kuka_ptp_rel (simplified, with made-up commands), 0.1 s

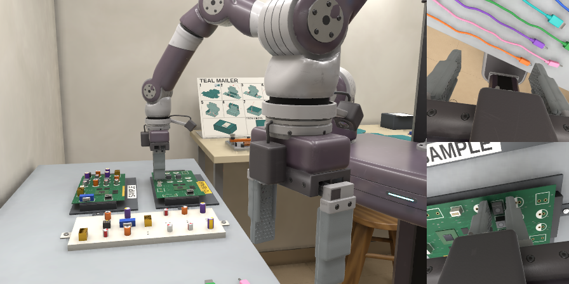R joints 55 39 16 90 0 35 -39, 307 -546 27, 0 0 -100, -29 -96 0, 22. L joints -6 15 19 103 0 43 6, 430 149 132, 0 0 -100, 0 -100 0, 94. Torso joints 653. Base. Camera 688 447 319, -47 -86 -19, -88 48 0

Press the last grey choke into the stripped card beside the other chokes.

; hold
